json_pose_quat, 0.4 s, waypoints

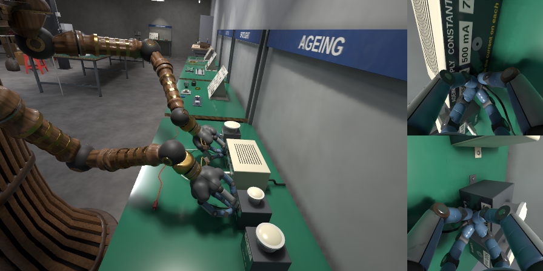R 741 -359 63, 69 -29 -66, 16 -83 53, 12, tips 0 -20 177, 9 -3 171, -2 11 172, -19 6 177. L 832 -38 63, 75 -11 -65, -56 -64 -53, 11, tips 0 20 177, 9 4 171, -3 -11 172, -20 -5 177. Camera 468 -770 586, 29 83 -48, 95 -29 8
{"right": {"position": [0.741, -0.359, 0.063], "rotation": [0.231, 0.893, 0.178, 0.342], "gripper": 0.012, "thumb": [0.000, -0.020, 0.177], "index": [0.009, -0.003, 0.171], "middle": [-0.002, 0.011, 0.172], "ring": [-0.019, 0.006, 0.177]}, "left": {"position": [0.832, -0.038, 0.063], "rotation": [0.130, -0.814, 0.405, -0.395], "gripper": 0.011, "thumb": [0.000, 0.020, 0.177], "index": [0.009, 0.004, 0.171], "middle": [-0.003, -0.011, 0.172], "ring": [-0.020, -0.005, 0.177]}}

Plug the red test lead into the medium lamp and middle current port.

{"right": {"position": [0.721, -0.349, 0.077], "gripper": 0.037, "thumb": [0.000, -0.030, 0.178], "index": [0.030, 0.000, 0.179], "middle": [0.000, 0.027, 0.179], "ring": [-0.027, 0.002, 0.178]}, "left": {"position": [0.811, -0.024, 0.079], "rotation": [0.133, -0.816, 0.402, -0.394], "gripper": 0.036, "thumb": [0.000, 0.029, 0.178], "index": [0.030, -0.001, 0.179], "middle": [0.000, -0.028, 0.178], "ring": [-0.028, 0.000, 0.178]}}
